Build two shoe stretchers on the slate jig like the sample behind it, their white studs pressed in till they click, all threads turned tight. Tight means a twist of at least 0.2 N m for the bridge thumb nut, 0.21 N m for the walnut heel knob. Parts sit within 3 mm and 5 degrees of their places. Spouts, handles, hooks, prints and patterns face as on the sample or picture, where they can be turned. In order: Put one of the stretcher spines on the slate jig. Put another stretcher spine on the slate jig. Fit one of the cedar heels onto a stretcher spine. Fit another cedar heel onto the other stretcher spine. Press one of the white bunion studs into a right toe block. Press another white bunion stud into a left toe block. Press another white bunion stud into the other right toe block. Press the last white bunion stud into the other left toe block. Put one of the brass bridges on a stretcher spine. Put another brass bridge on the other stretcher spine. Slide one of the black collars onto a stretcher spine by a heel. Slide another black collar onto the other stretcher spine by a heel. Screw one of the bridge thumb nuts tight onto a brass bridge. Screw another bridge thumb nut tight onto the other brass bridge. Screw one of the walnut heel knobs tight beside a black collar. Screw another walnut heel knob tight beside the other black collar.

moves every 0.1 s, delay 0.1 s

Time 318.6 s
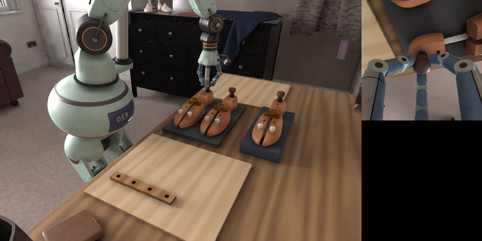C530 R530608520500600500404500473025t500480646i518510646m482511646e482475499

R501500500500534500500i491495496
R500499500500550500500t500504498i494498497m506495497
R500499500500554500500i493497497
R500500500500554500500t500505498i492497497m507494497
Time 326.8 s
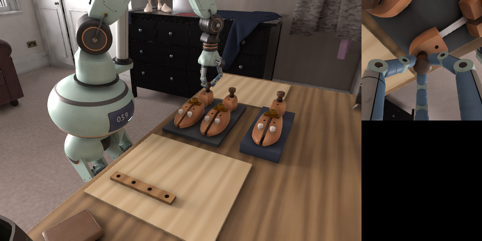C530 R530608520500600500401500517023t500482645i518509646m483510646e482475499

R500500499500555500500
R500500499500554500500
R500499500500554500500
R500500500500554500500
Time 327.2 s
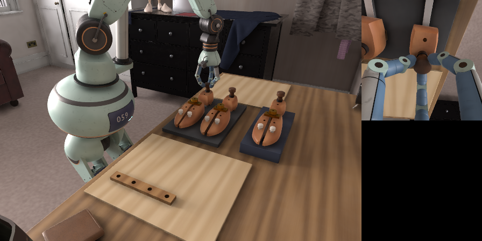C530 R530608520500600500438500578023t500482645i518509646m483510646e482475499

R500500500500555500500
R500500500500554500500t500516492i474489485
R500500500500553500500
R500500500500554500500
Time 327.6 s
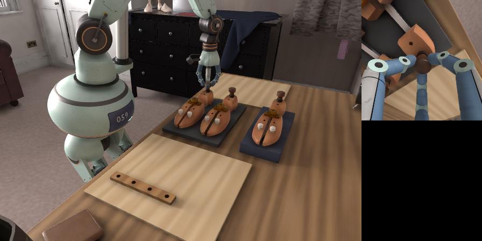C530 R530608520500600500525500597023t500482645i518509646m483510646e482475499

R500500500500555500500
R500500500500554500500
R500500500500554500500i473491485m523485485
R500500500500555500500
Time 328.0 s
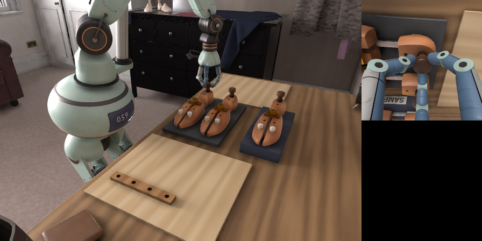C530 R529608520500600500588500547023t500482645i519508646m484511646e482475499

R500500500500554500500t500514494i476494488m519486488
R500500500500555500500t500516492i473493486m521484486
R500500500500555500500t500517492i471492485m521483485
R499500499500551500500i471494485m520481485
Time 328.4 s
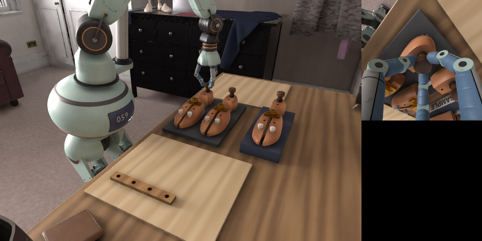C530 R529608520500600500594500467023t500481645i519505645m486513646e482475499

R499500499500536500500i471498485m518478485
R499500499500518500500i470499485m517476485
R499500499500508500500i470502486m516474485
Rt501517491i470504485m515472484
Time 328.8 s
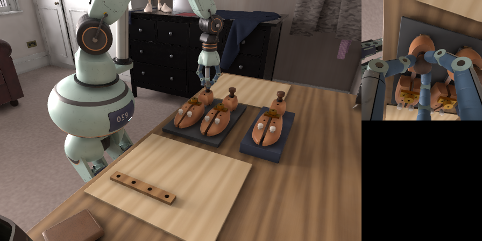C530 R529608520500600500572500430023t500482645i519502645m488516645e482475499

Rt501517491i469505486m515471484
Rt501517492i469506486m515470484
Rt501513494i476502490m514477488
Rt500504498i493500497m505493497
Rt500499500i501500500m499501500
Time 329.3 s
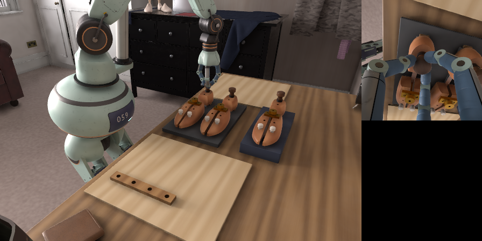C530 R529608520500600500570500429023t500482645i519502645m487516645e482475499

Rt500497500i502502500m497501500
Rt500495500i503503500m495502500
Rt500490500i507508500m489502500
Rt500493501i506512501m490499501
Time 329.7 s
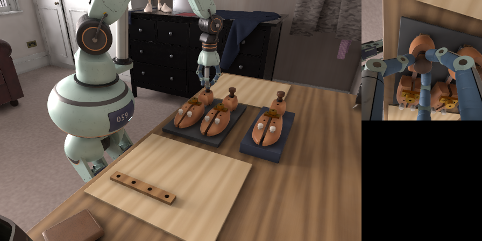C530 R529608520500600500570500429030t500478646i523503645m485518645e482475499

Rt500496501i503510501m493497501
R500498500i500505501m497497501
R500491500t500499500m498499500
R500482500i499501500m499499500
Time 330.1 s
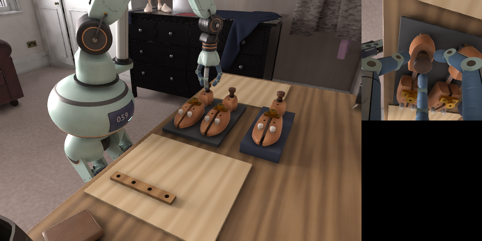C530 R529608520500600500570500429044t500471647i527514646m475516646e482474499

R500472500
R499464500
R499462500
R500464500
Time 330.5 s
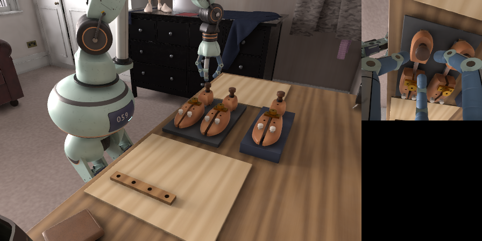C530 R529596520500600500570500429044t500470646i526515646m474515646e475469496

R501473500
R500482500
R500492500
R500497500
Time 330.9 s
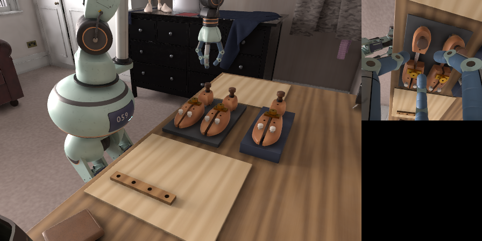C530 R529584520500600500570500429044t500470646i526515646m474515646e467464494

hold
hold
hold
hold
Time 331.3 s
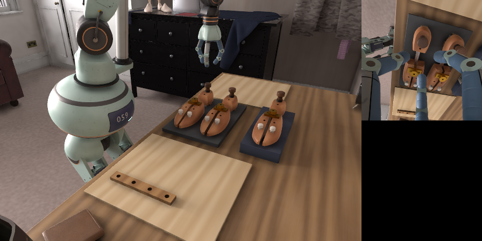C530 R529583520500600500570500429044t500470646i526515646m474515646e467464494

hold
hold
hold
hold
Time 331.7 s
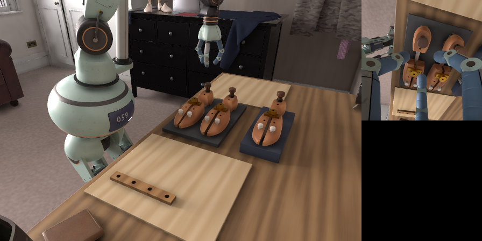C530 R529583520500600500570500429044t500470646i526515646m474515646e467464494

hold
hold
hold
hold
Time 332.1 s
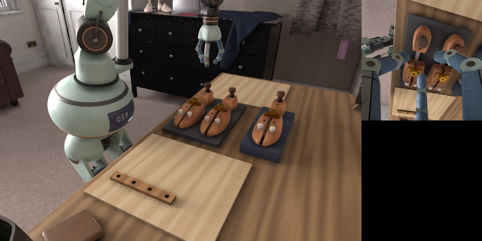C530 R529583520500600500570500429044t500470646i526515646m474515646e467464494

done
